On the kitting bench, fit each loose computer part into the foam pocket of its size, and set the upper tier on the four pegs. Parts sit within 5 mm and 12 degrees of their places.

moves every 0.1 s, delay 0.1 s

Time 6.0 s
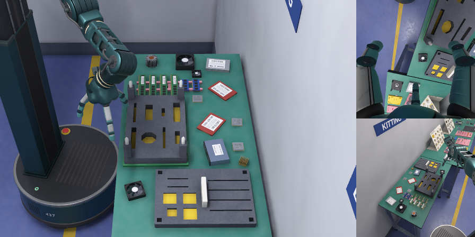C545 R445775523500600500598500480148t500416653i573542653m427542653e428706575

hold
R500503500e500503500
R500509500e500510500
R500517500e500517500
R500524500e500519499
R500527500e500519499
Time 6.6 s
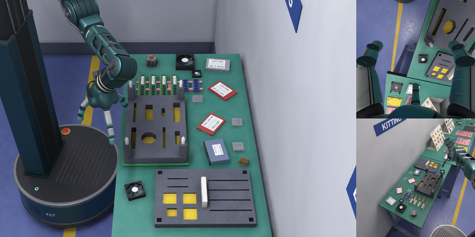C545 R445782523500600500598500480148t500416653i573542653m427542653e428713575

R500525500e500520500
R500520500e500522500
R500513500e500523501
Re501514501
hold
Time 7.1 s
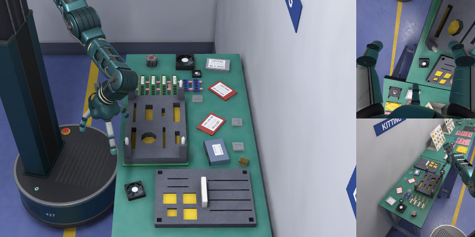C545 R445791523500600500598500480148t500416653i573542653m427542653e428723575

hold
hold
hold
R517505501498493498500t500504500i497498500m503498500
R533510502496485495500t500509500i492495500m508495500
R541511504495482494500t500512500i490494500m510494500
